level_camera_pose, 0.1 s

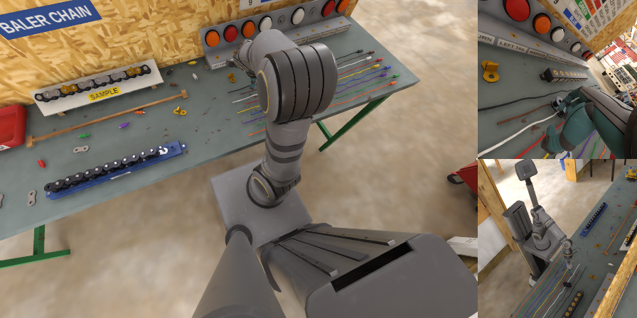R 77 509 534, -1 100 0, 62 1 79, 20, tips 13 17 91, 14 62 92, 5 36 62. Base. Camera 578, 0 93 36, 100 0 0
R519627384499600500562501579020t500500500i500500500m500500500 B500500500

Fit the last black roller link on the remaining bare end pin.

R535629390500600500571500570020i500501500
